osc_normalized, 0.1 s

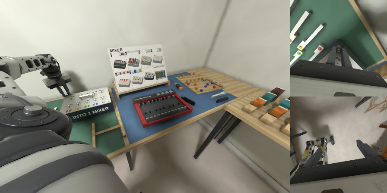R 294 -406 249, 0 0 -100, 0 -100 0, 110. L 165 760 99, 0 0 -100, 99 15 0, 17. Base. Head 40 37. Camera 106 56 459, 61 51 -61, 64 -77 0

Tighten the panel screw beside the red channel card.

[0.000, 0.000, 0.000, 0.000, 0.000, 0.000, -1.00, 0.000, 0.000, 0.000, 0.000, 0.003, 0.357, 0.69, 0.000, 0.000, 0.000, 0.000, 0.000]
